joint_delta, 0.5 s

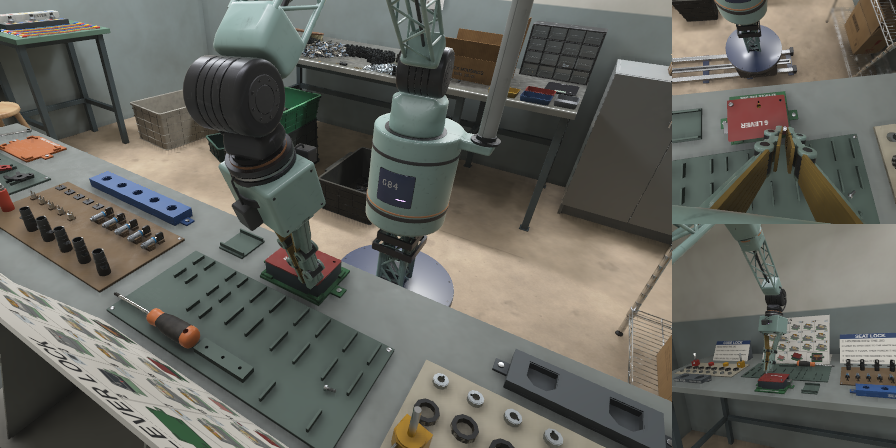R joints -5 45 87 8 65 -164, 796 116 920, -31 10 -95, 27 96 2, 7. Torso joints 69. Base. Camera 1242 420 1386, -72 -41 -56, -52 85 5

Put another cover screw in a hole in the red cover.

R500502501500497500493 B500500500
